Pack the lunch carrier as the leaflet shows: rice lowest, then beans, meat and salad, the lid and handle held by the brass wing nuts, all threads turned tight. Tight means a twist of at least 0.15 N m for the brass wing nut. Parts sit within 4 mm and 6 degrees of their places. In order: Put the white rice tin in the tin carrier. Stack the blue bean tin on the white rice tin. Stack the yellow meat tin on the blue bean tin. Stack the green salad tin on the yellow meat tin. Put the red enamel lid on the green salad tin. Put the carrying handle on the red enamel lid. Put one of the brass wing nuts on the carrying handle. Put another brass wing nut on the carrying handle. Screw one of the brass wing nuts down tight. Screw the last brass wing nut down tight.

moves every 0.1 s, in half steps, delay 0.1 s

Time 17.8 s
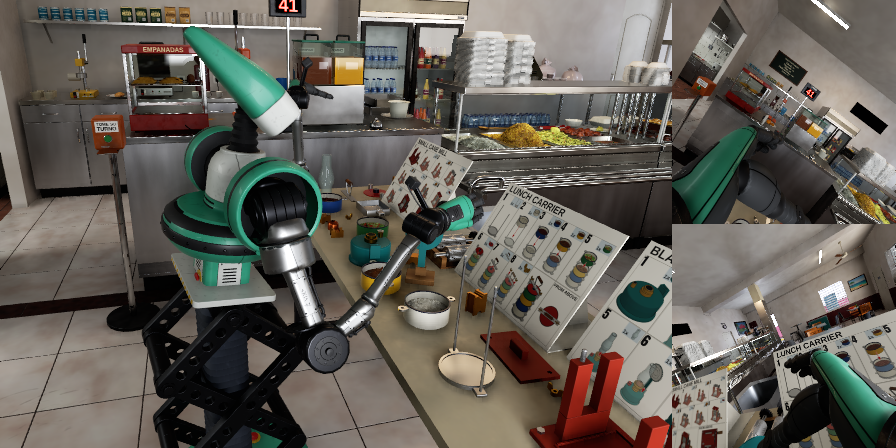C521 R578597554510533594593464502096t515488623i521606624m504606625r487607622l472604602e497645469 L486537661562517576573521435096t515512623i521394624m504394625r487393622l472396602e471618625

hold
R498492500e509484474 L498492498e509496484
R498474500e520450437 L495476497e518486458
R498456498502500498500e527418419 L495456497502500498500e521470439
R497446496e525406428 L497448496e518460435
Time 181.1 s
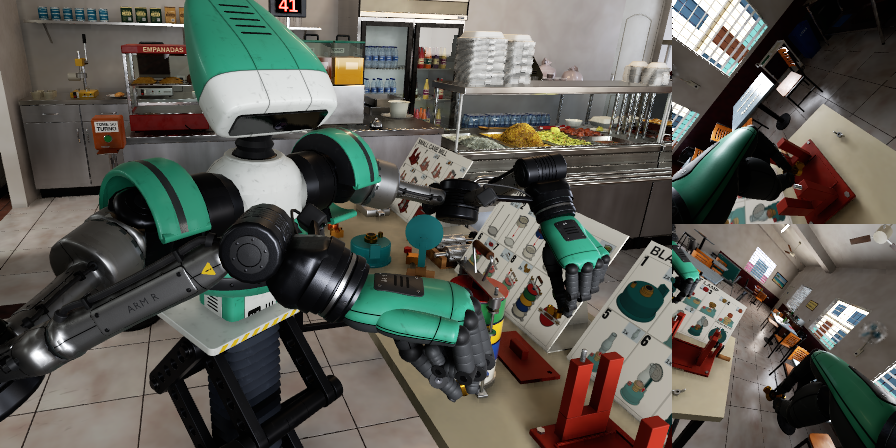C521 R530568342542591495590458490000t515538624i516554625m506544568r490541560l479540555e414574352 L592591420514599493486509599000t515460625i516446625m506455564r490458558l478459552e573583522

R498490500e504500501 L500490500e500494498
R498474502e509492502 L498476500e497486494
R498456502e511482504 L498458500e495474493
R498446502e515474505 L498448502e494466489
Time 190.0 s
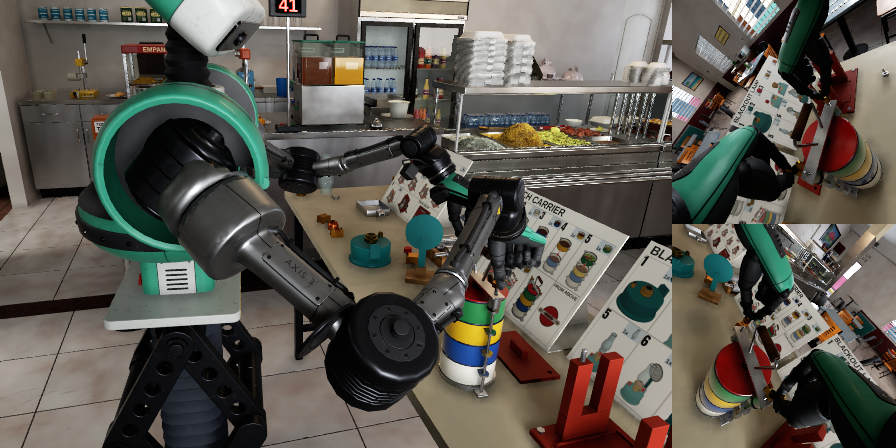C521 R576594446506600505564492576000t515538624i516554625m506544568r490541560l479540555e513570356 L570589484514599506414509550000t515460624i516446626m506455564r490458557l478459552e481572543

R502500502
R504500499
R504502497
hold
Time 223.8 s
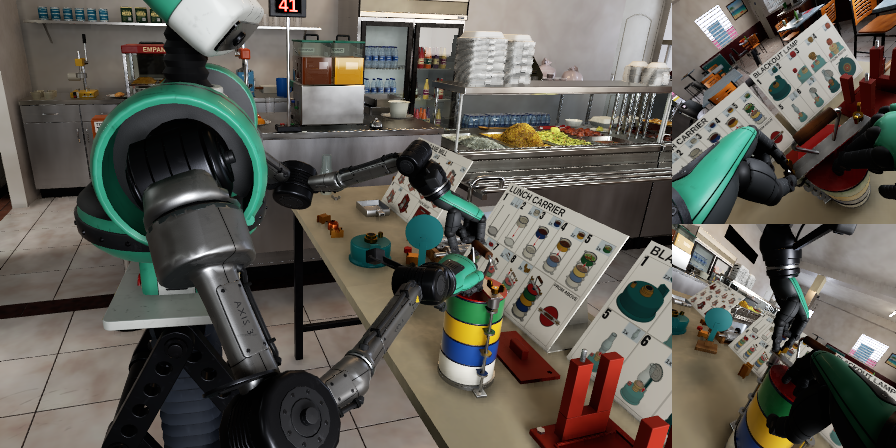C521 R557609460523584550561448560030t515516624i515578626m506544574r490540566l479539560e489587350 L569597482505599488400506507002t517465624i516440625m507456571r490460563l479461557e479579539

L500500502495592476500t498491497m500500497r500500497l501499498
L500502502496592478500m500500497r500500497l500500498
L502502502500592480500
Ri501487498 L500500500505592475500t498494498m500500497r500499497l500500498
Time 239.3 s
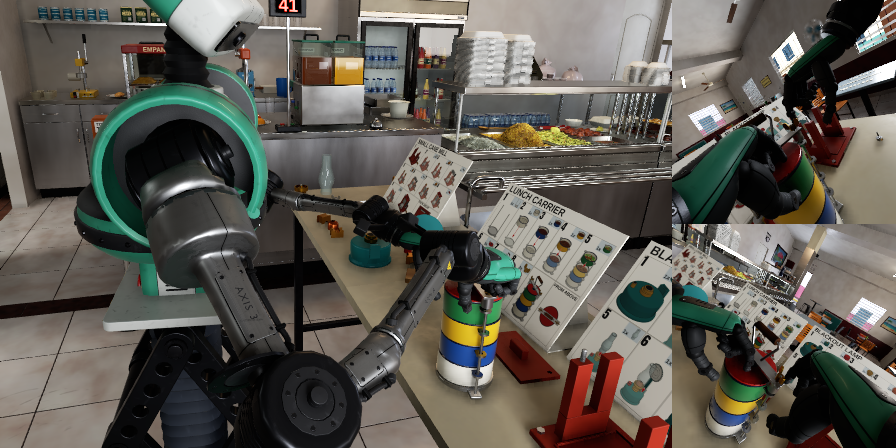C521 R564599440512593535577469555029t515516624i514576625m506544574r490540566l479539560e493575340 L558606464539583461422553535026t515484625i515429624m506457574r490459566l478461559e457585546

R501504536 Li501512498
R507506537i502503501 Li501510499
R513506536i502507502 Li502507500
R514508532i502512503 Li502505500
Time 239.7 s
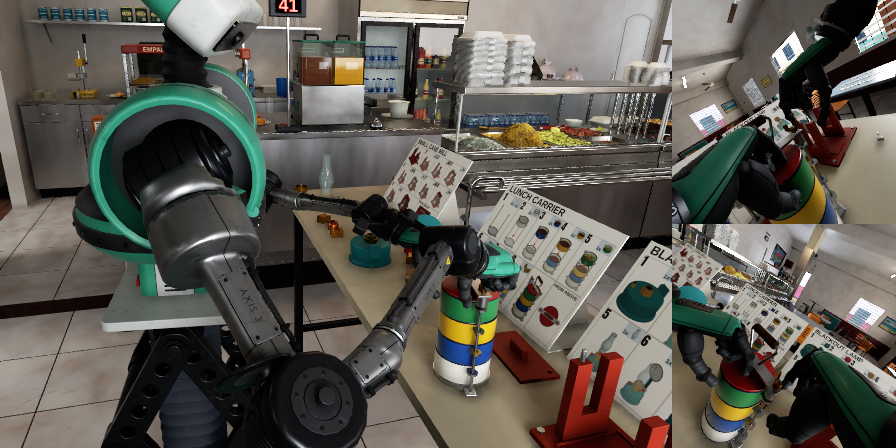C521 R565598443513593534578469555024t515516624i515566623m506544574r490540566l479539560e495577343 L558605464539583461422553535025t515484625i515431624m506457574r490459566l478461559e457585546

R517508525i502515503 Li502505500
R517506515i503516503 Li502505500
R517504505i503515502e510490500
R520502486i500503500 Li501506500
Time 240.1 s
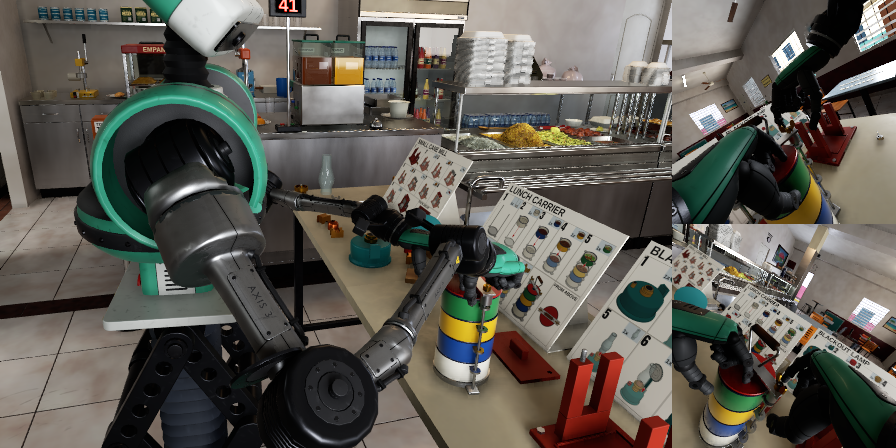C521 R568599446511593535577470556031t515516624i517581626m506544574r490540566l479539560e498578346 L558606465539583461422553534028t515484625i516425626m506457574r490459566l478461559e456585546

R514502477i498496499 Li500507499
R507502474i497494499 Li500507499
R500502478 Li500506499
R492502481
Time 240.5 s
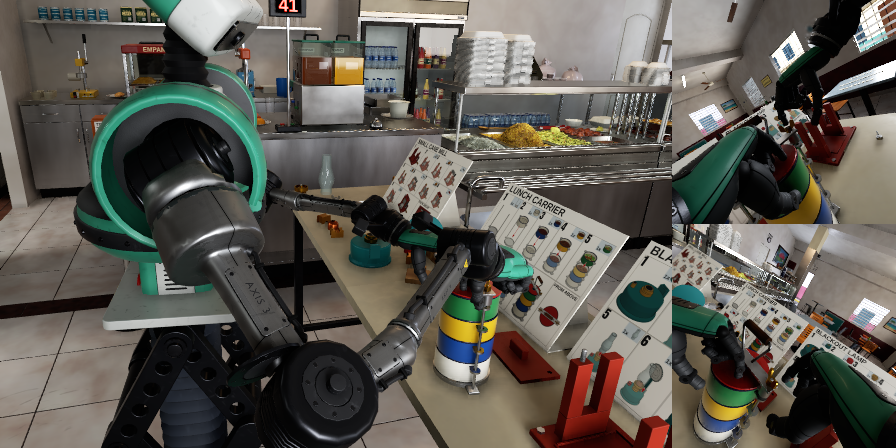C521 R570599442511593535577469556030t515516624i515579626m506544574r490540566l479539560e498576344 L558606464539583461422553534028t515484625i515425625m506457574r490459566l478461559e456585546

R487502484 Li500505499
R484500489 Li500505500
R481502498 Li500505500
R482502503 Li501505500
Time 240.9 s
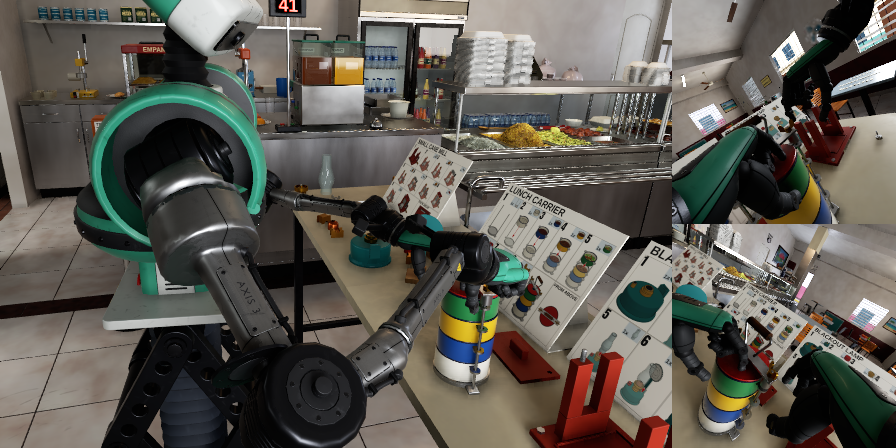C521 R566599439511593535577469556030t515516624i515578626m506544574r490540566l479539560e495574340 L558606464539583461422552535029t515484625i515424625m506457574r490459566l478461559e456585546

R486502511 Li501505500
R489502516
R494504522
R498504523i501501500
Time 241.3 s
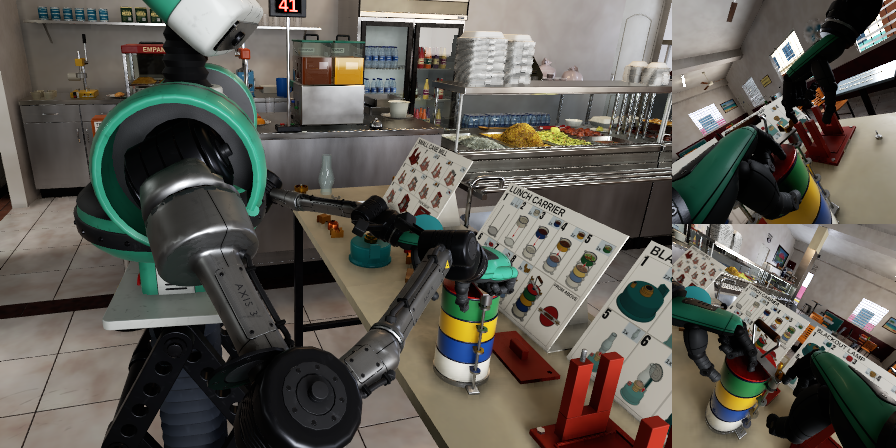C521 R563599441511593535577469556029t515516624i514576625m506544574r490540566l479539560e494575340 L558606464539583461422552535029t515484625i515423625m506457574r490459566l478461559e456585546

R503502518
hold
Ri501504500
hold
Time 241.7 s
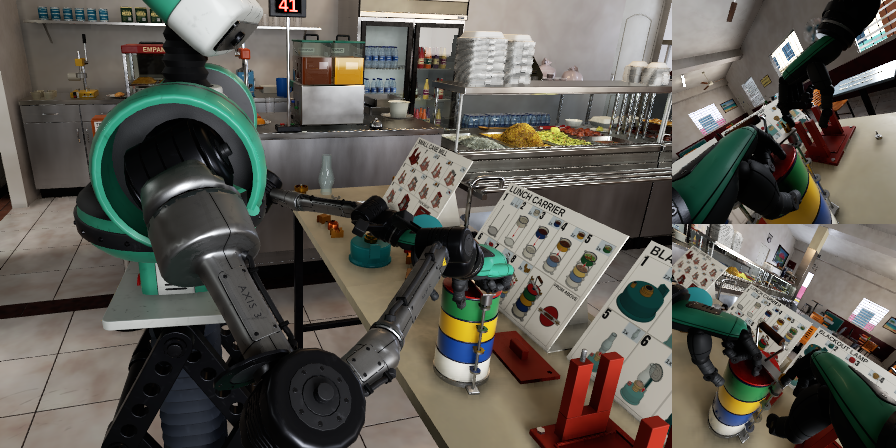C521 R563599444511593535577470556028t515516624i515575625m506544574r490540566l479539560e495577342 L558606464539584461422552535030t515484625i515422625m506457574r490459566l478461559e456585546

Ri501505501
R508502511
R514502518i501506501
R520502519i500508501
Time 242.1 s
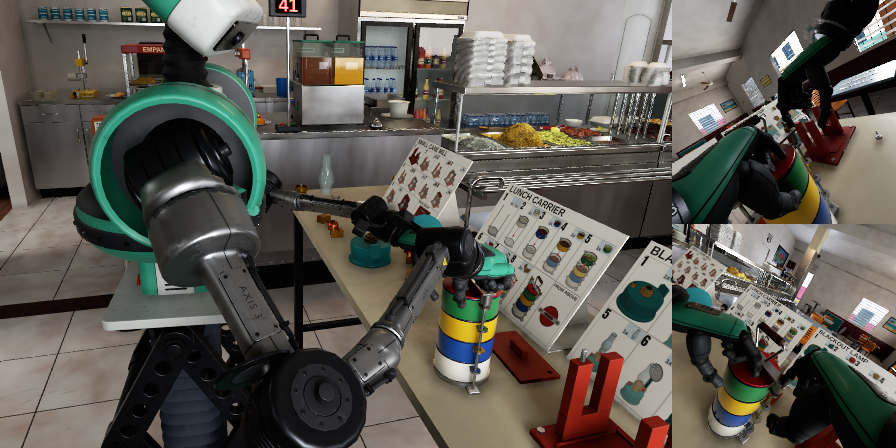C521 R563599444511593535577469556027t515516624i515573625m506544574r490540566l479539560e495577342 L558606464539584461422552535030t515484625i515421625m506457574r490459566l478461559e456585546

R527504515i500511501
R530504508i500513501
R529504501i500514501 Li501512499
R523504494i499516501 Li502515499
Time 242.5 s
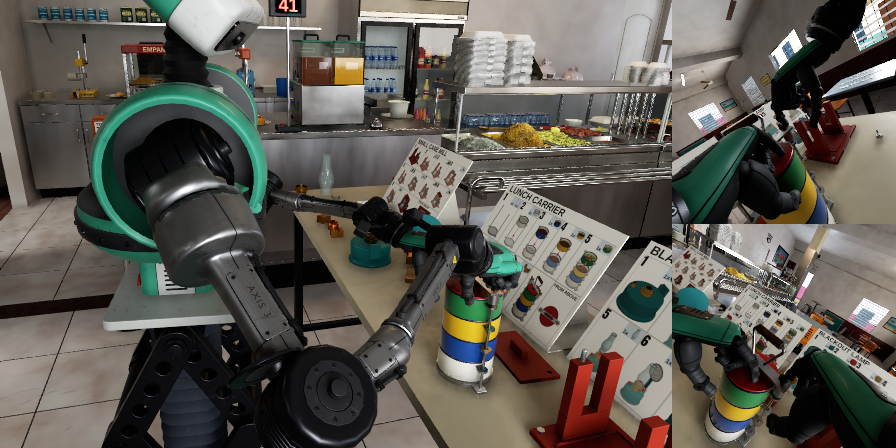C521 R567599446511593535577469556026t515516624i516571625m506544574r490540566l479539560e497578345 L558607464538584461422552535033t515484625i514415626m506457574r490459566l478461559e457585546

R522504486i498517500 Li502517499
R519504480i498518500 Li502518499
R514504477i497516499 Li502519498
R506504477i497514499 Li502521498
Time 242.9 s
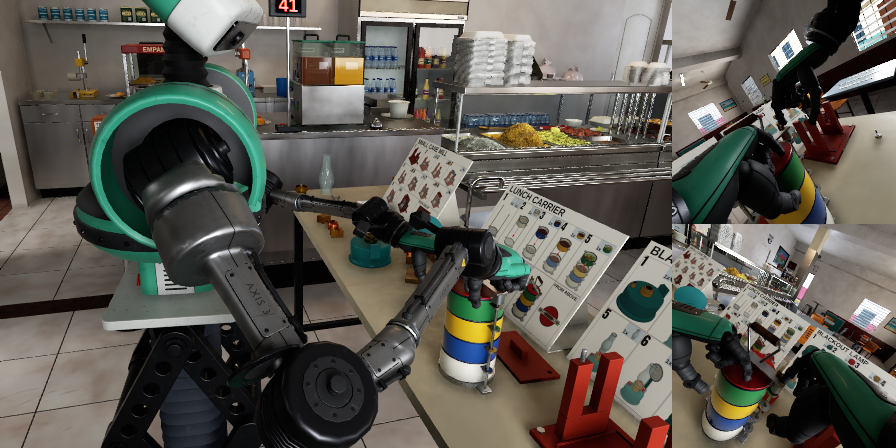C521 R569599443511593536576469557029t515516624i517577625m506544574r490540566l479539560e498576344 L558607464538584461422552535033t515484624i515416626m506457574r490459566l478461559e457585546

R500504480 Li502521498
R496502489i499498500 Li502521497
R497496496i501490501 Li501521497
R502480502i501489501 Li501522497
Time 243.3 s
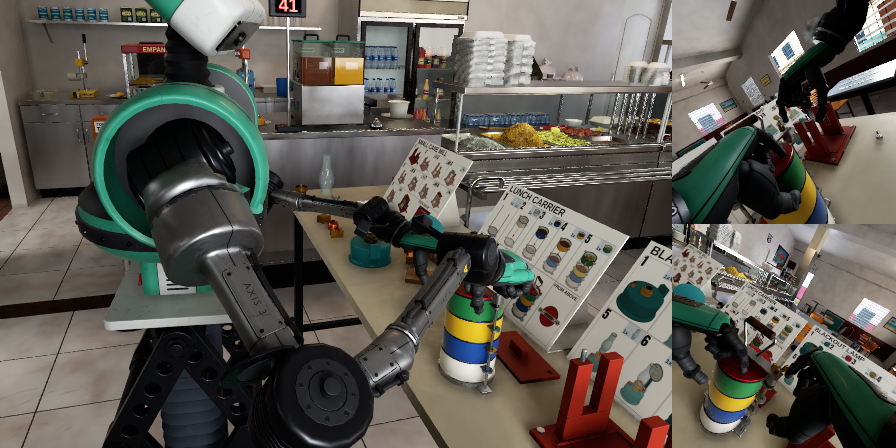C521 R569600440511593535577469556034t515516624i514587625m506544574r490540566l479539560e496575341 L559607464538584461422552535031t515484624i516418626m506457574r490459566l478461559e457585546

R507464505498496500500t500502500i501498500
R513462514489474496500t500508500i501496500 Li502523496
R517472525480448492500t500510500i501491500
R520478531475428486500t500510500i500488500 Li502523496
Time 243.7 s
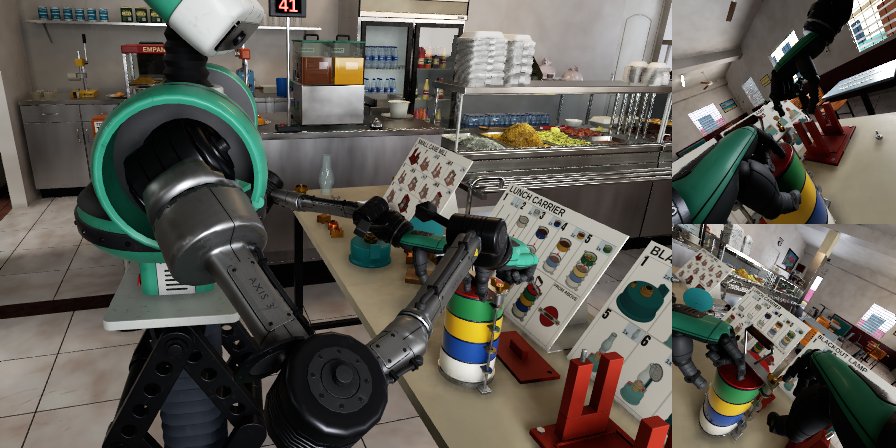C521 R570594441509594532569471566026t515520624i515579625m506544574r490540566l479539560e500572342 L558607464539584461422552535031t515484625i515420625m506457574r490459566l478461559e457585546

R518482529474418483500t500510500i500488500
R509490517483414475500t500503500i500489500 Li502522496
R501496506492412471500t500503500i500495500 Li502522496
R498500498496412468500t500499500i500499500
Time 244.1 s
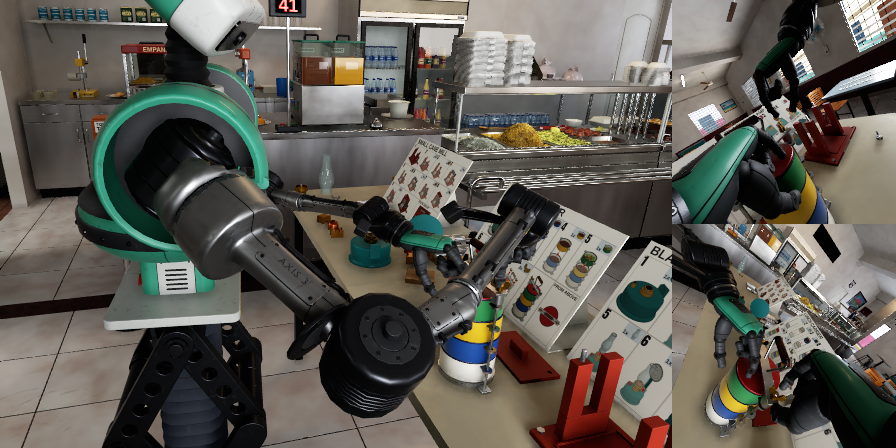C521 R573591446508597522517477596009t515530624i515564626m506544574r490540566l479539560e511567351 L559606464539583461422552535030t515484625i515422625m506457574r490459566l478461559e457585546

R500500500498412468500t500505499i500496499m500500499r500500499l500500499
R500502502498412468500t500501500i500498500m500500501r500501500l500500499
R499502504498412468500t500502499i500497499m500499500 Li502522496
R499500504500418467500t500505499i501494499m500500498r500500498l500500498
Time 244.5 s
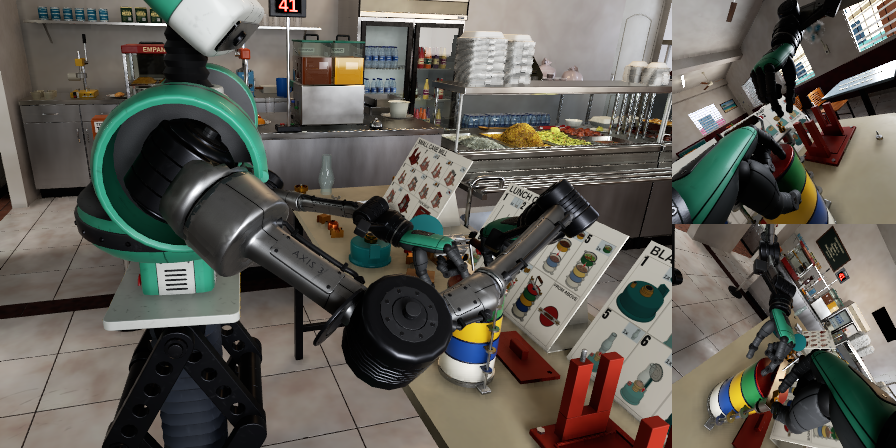C521 R573591446514595528453481586006t515532624i515562625m506544574r490540566l479539559e517566360 L559606464539583461422552535030t515484625i515422625m506457574r490459566l478461559e457585546

R499500504500428469500t500501500i500499500m499500500r500499500l500500501
R499502504502444477500t500504499i500496499m500500499r500500499l500500499
R501502504501460484500t499497501i499504501m500500502r500500502l500500501
R501502504500480492500t500498501r500500501
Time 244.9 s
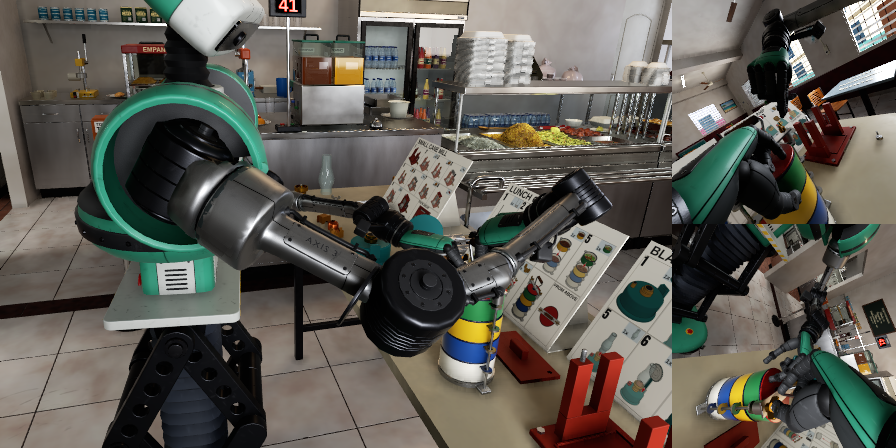C521 R572591447517591537417493555001t515535623i516558624m506544573r490540565l478539559e522563369 L559606464539583461422552535030t515484625i515422625m506457574r490459566l478461559e457585546

Rr500500501
Ri500501500
R502500500500500500500
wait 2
R505500505498514509500
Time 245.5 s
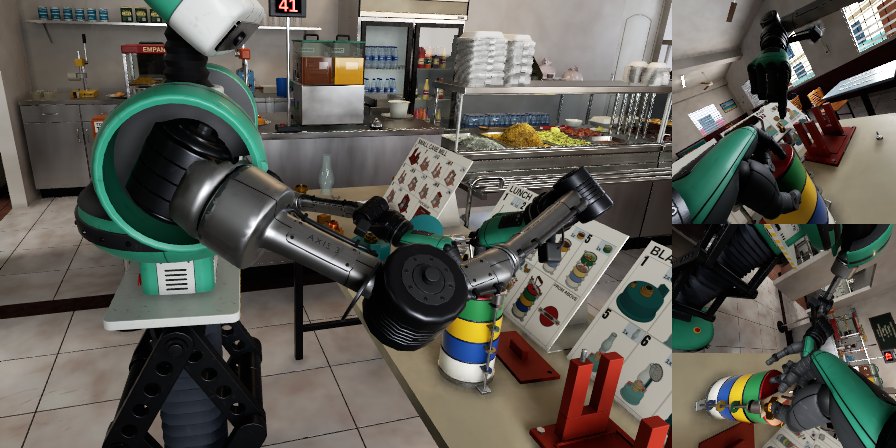C521 R572591447517591539414495550005t515532625i516561625m506544575r490540566l478539559e523562371 L559606464539583461422552535029t515484625i515422625m506457574r490459566l478461559e457585546

R512502508497532517500
R518502511497550525500 Li501522496
R523502512496564531500
R520502510497576535500e485512472
